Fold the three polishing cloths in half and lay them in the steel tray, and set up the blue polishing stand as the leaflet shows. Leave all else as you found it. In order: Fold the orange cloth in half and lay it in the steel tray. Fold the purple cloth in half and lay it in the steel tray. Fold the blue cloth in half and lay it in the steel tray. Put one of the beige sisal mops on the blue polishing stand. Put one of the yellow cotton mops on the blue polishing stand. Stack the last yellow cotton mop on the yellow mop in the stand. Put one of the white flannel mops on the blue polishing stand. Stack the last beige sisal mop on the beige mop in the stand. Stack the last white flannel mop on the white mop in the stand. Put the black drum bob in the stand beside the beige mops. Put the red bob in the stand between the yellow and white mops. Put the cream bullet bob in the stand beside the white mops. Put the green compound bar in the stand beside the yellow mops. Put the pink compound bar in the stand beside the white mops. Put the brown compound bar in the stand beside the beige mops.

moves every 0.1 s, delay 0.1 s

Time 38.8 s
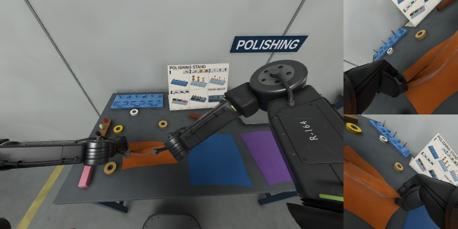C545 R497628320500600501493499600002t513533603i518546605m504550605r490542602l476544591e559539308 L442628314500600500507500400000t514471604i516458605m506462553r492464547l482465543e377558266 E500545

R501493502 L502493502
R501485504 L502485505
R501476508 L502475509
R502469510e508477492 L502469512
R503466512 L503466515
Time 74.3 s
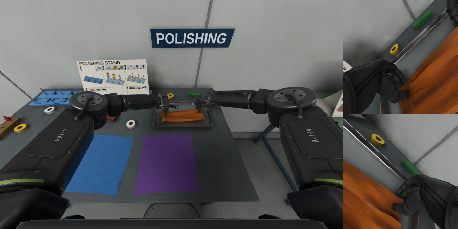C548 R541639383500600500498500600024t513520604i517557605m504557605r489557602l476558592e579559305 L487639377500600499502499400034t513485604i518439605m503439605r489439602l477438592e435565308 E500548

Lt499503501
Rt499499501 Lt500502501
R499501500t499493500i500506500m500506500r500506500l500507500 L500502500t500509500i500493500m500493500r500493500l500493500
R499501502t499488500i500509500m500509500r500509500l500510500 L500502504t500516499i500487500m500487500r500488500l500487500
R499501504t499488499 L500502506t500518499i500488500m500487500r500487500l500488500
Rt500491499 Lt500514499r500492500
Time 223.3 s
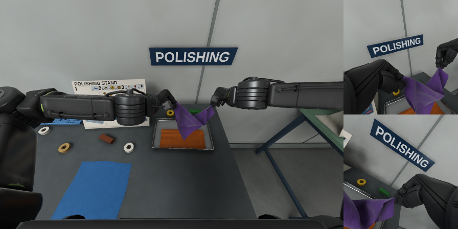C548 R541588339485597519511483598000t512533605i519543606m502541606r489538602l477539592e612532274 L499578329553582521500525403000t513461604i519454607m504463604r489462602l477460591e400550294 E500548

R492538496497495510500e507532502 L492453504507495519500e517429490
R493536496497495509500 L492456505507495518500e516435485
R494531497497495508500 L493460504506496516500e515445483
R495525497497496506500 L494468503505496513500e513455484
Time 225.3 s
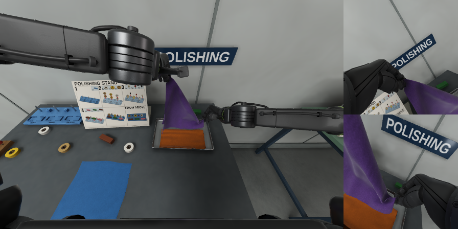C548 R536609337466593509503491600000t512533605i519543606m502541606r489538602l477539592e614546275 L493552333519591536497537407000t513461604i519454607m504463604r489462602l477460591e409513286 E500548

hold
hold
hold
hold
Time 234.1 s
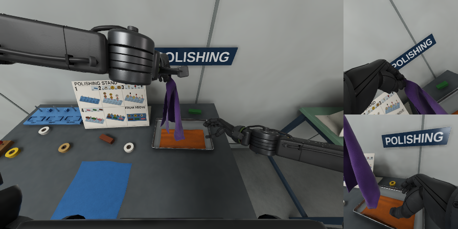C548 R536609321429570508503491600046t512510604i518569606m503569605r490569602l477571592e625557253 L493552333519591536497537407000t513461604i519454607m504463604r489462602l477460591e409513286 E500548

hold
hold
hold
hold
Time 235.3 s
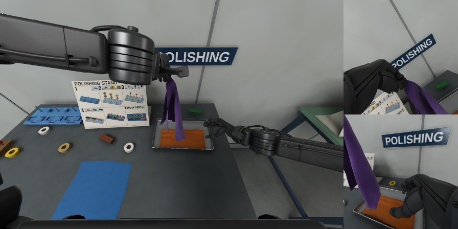C548 R536609321429570508503491600046t512510604i518569606m503569605r490569602l477571592e625557253 L493552333519591536497537407000t513461604i519454607m504463604r489462602l477460591e409513286 E500548

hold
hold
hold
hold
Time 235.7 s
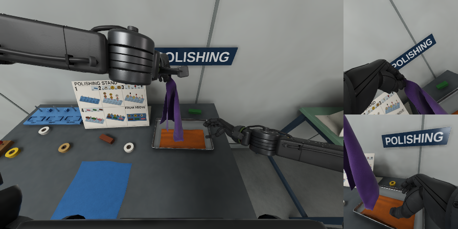C548 R536609321429570508503491600046t512510604i518569606m503569605r490569602l477571592e625557253 L493552333519591536497537407000t513461604i519454607m504463604r489462602l477460591e409513286 E500548

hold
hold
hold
L499499499
R499499501 L499499501 B499500500
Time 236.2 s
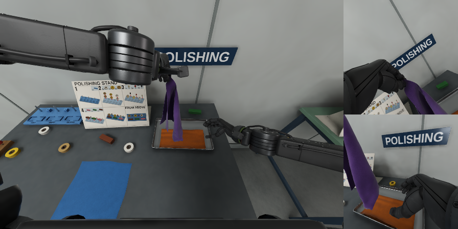C548 R536609321429570508503491600046t512510604i518569606m503569605r490569602l477571592e625557253 L493552333519591536497537407000t513461604i519454607m504463604r489462602l477460591e409513286 E500548

R499499502 L499499502 B497500500
R499499504 L499500503 B495500500
R499499504 L499499504 B494500500
R499499506 L499499506 B493500500
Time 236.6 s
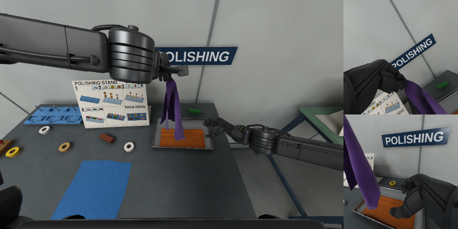C548 R536609322429570508503491600046t512510604i518569606m503569605r490569602l477571592e624557254 L493552334519591536497537407000t513461604i519454607m504463604r489462602l477460591e409513286 E500548

R500499508 L499499508 B492500500
R500499510 L499500510 B491500500
R499499511 L499500511 B490500500
R499499513 L499499512 B489500500
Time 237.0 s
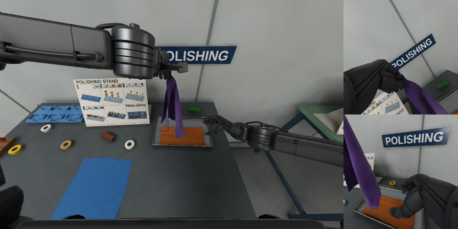C548 R536609325429570508503491600046t512510604i518569606m503569605r490569602l477571592e624557256 L493552337519591536497537407000t513461604i519454607m504463604r489462602l477460591e409514288 E500548

R499499514 L499499513 B488500500
R499499515 L499499514 B487500500
R499499516 L499500515 B486500500
R499499517 L499499516 B485500500
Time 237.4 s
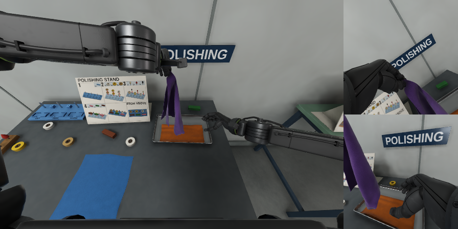C548 R536609330429570508503491600046t512510604i518569606m503569605r490569602l477571592e623556260 L493552343519591536497537407000t513461604i519454607m504463604r489462602l477460591e410515289 E500548

R499499517e494495517 L499499517 B484500500
R499499518e493494517 L498499518e504502504 B484500500
R500499518 L498499519 B484500500
R499499519 L499499519 B483500500
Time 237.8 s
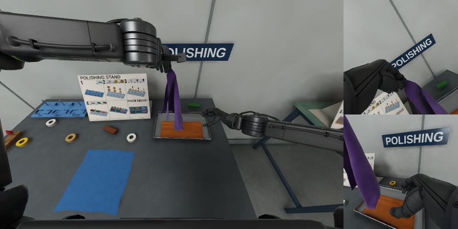C548 R536609337429570508503491600046t512510604i518569606m503569605r490569602l477571592e621555265 L493552349519591536497537407000t513461604i519454607m504463604r489462602l477460591e411517291 E500548

R499499520 L499500520 B483500500
R499499520 L499499519 B483500500
R499499520 L499499519 B483500500
R500499520 L499499520 B483500500
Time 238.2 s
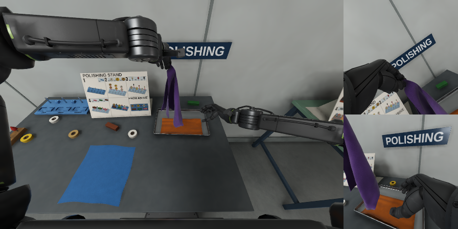C548 R536609344429570508503491600046t512510604i518569606m503569605r490569602l477571592e618554271 L493553356519591536497537407000t513461604i519454607m504463604r489462602l477460591e412518293 E500548

R499499519 L499499519 B483500500
R500499519 L498499519 B483500500
R499499519 L499499518e508502505 B483500500
R499498518 L498499518 B484500500
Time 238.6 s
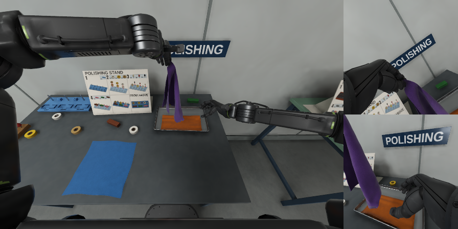C548 R536609351429570508503491600046t512510604i518569606m503569605r490569602l477571592e615552275 L493553363519591536497537407000t513461604i519454607m504463604r489462602l477460591e414520294 E500548

R499499518 L499499518 B485500500
R499499517 L499500517 B486500500
R499500517 L499500516 B486500500
R499499515 L499499515 B487500500
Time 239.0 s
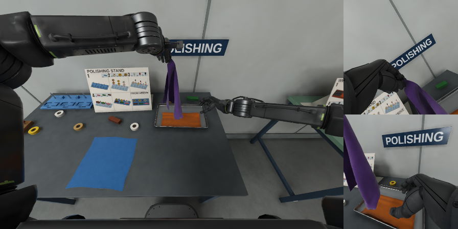C548 R536609358429570508503491600046t512510604i518569606m503569605r490569602l477571592e612551280 L493553370519591536497537407000t513461604i519454607m504463604r489462602l477460591e417521296 E500548

R499499513 L499499513 B488500500
R500498512 L499498512 B489500500
R499499511 L499499511 B490500500
R499499510 L499499510 B491500500
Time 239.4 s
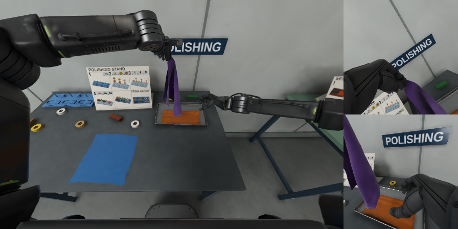C548 R536609363429570508503491600046t512510604i518569606m503569605r490569602l477571592e609549284 L493553375519591536497537407000t513461604i519454607m504463604r489462602l477460591e419522297 E500548

R499500509 L499500508 B492500500
R500499507 L499500507 B494500500
R500499506 L499499505 B495500500
R499499504 L499499504 B496500500
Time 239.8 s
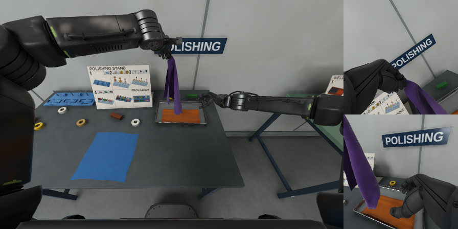C548 R536609366429570508503491600046t512510604i518569606m503569605r490569602l477571592e606548286 L493553378519591536497537407000t513461604i519454607m504463604r489462602l477460591e420523298 E500548

R499499502 L499499502
hold
R499499500
hold
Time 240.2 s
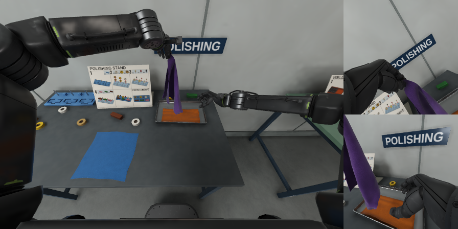C548 R536609367429570508503491600046t512510604i518569606m503569605r490569602l477571592e605548286 L493553380519591536497537407000t513461604i519454607m504463604r489462602l477460591e421523298 E500548

hold
hold
L499499498
hold
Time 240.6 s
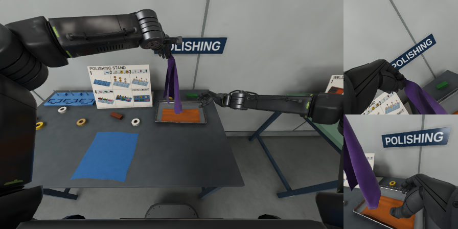C548 R536609367429570508503491600046t512510604i518569606m503569605r490569602l477571592e605548286 L493553379519591536497537407000t513461604i519454607m504463604r489462602l477460591e421523298 E500548

hold
hold
hold
R496498498503498497500t500505500i500496500m500495500r500496500l500495500
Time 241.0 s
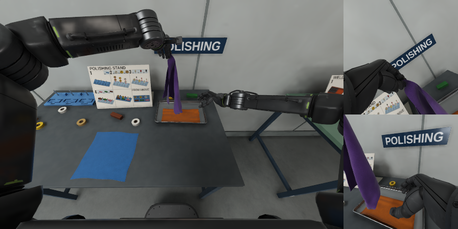C548 R536609367429570508503491600046t512510604i518569606m503569605r490569602l477571592e605548286 L493553379519591536497537407000t513461604i519454607m504463604r489462602l477460591e421523298 E500548

R494497497505496493500t500511500i500490500m500490500r500490500l500494500
R490496495509493489500t500504500i500499500m500499500r500494500
R487495494511491486500t501508499i500496499m500498499r500494500l500495500
R485494493512490484500t500502500i500495500m500496500l500495500
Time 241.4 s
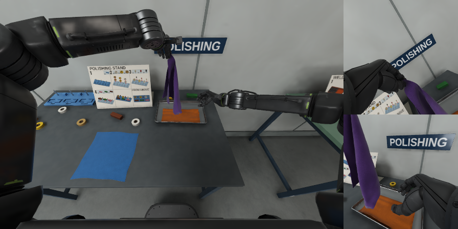C548 R534609367435575510497484599034t513517605i518564606m503564605r490562602l477565592e605547286 L493553379519591536497537407000t513461604i519454607m504463604r489462602l477460591e421523298 E500548

R485494494513490483500t500503500i500494500m500495500r500497500
R485494493513490482500t500501500m500495500r500498500
R485495493513490482500t500503500m500499500
R485495493513490483500t500508498i500496499m500499499
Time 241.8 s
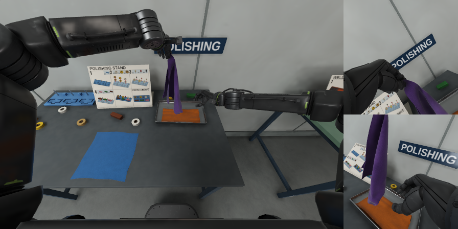C548 R529607365450585516480472594025t513520604i518558606m503559605r490559602l477560592e604546287 L493553379519591536497537407000t513461604i519454607m504463604r489462602l477460591e421523298 E500548

R485495493513490483500t500501500i500499500m500499500
R485495493513490483500t500498500
R485495493513490483500t500496501i500502500
R486495493513490483500
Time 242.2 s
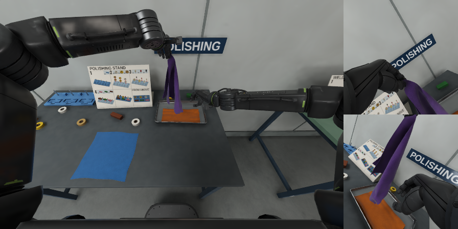C548 R525606363466591525463463585022t513522604i518557605m503558605r490558602l477560592e602544289 L493553379519591536497537407000t513461604i519454607m504463604r489462602l477460591e421523298 E500548

R486496493513490483500e488488508
R486496493513490483500
R486496494513489483500
R486497494513490483500
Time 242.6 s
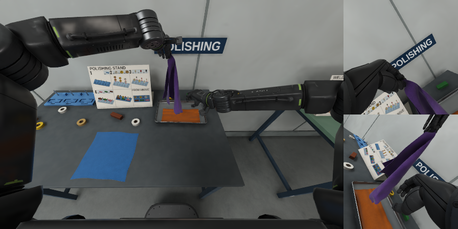C548 R521605362481591536445460573024t513521604i518558605m503558605r490558602l477560592e598540291 L493553379519591536497537407000t513461604i519454607m504463604r489462602l477460591e421523298 E500548

R486497494513490483500e488496508
R486498494513490483500e488497508
R486498495512490483500e489500508
R485498495512489483500e489501508
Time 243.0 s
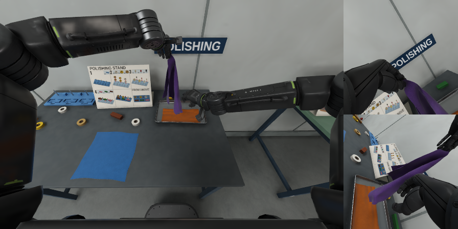C548 R517604360494587549429462559024t513521604i518558605m503558605r490558602l477560592e594537294 L493553379519591536497537407000t513461604i519454607m504463604r489462602l477460591e421523298 E500548

R484499495512488484500e489501508
R482499496512486485500e485497509
R479500496511484487500
R478500498511483487500
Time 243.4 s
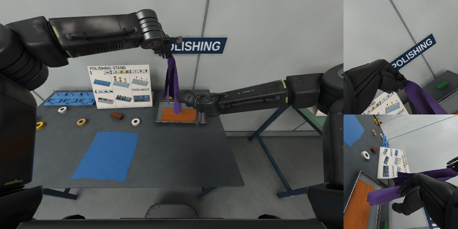C548 R511604360502579561415470542024t513521604i518558605m503558605r490558602l477560592e591537296 L493553379519591536497537407000t513461604i519454607m504463604r489462602l477460591e421523298 E500548

R477501498511483487500
R478501500511483487500
R478502500510483488500
R478502501510483488500
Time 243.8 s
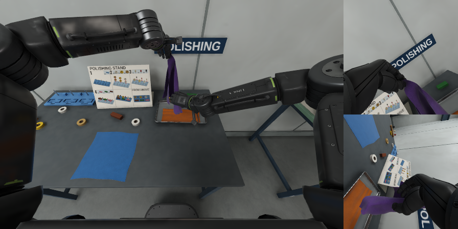C548 R504604360500570571404480520024t513521604i518558605m503558605r490558602l477560592e585536300 L493553379519591536497537407000t513461604i519454607m504463604r489462602l477460591e421523298 E500548

R479503500510483488500
R480502500510484488500
R483502500509486489500
R486501500507489492500
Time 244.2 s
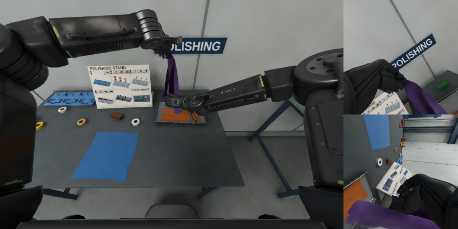C548 R496605361495562578400493499024t513521604i518558605m503558605r490558602l477560592e579535302 L493553379519591536497537407000t513461604i519454607m504463604r489462602l477460591e421523298 E500548

R490501500505492494500
R494500499503495496500
R497500499
hold
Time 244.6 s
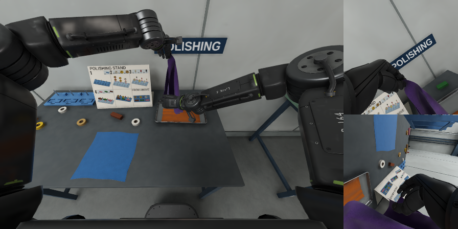C548 R493605361491558581401500489024t513521604i518558605m503558605r490558602l477560592e575534303 L493553379519591536497537407000t513461604i519454607m504463604r489462602l477460591e421523298 E500548

hold
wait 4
R500501503
R499504508
R498508514
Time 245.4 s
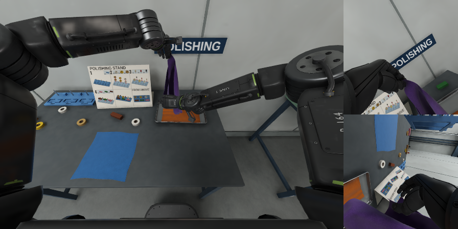C548 R493605362491558581401500489024t513521604i518558605m503558605r490558602l477560592e574534304 L493553379519591536497537407000t513461604i519454607m504463604r489462602l477460591e421523298 E500548

R498510517
R498509515
R499506511
R499503505
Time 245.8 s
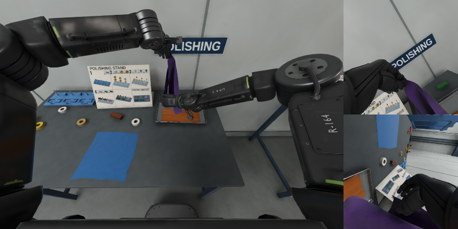C548 R492609367491558581401501489024t513521604i518558605m503558605r490558602l477560592e573539305 L493553379519591536497537407000t513461604i519454607m504463604r489462602l477460591e421523298 E500548

hold
hold
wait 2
Rt500505500i500496500m500495500r500495500l500495500
hold
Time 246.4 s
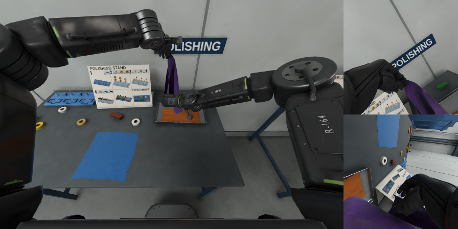C548 R492609368491558581401500489024t513521604i518558605m503557605r490558602l477560592e572540306 L493553379519591536497537407000t513461604i519454607m504463604r489462602l477460591e421523298 E500548

Rt500505500i500496500m500495500r500495500l500495500
R500499499t500504500i500496500m500495500r500495500l500495500
Rt500504500i500496500m500495500r500495500l500495500
Rt500504500i500496500m500495500r500495500l500495500
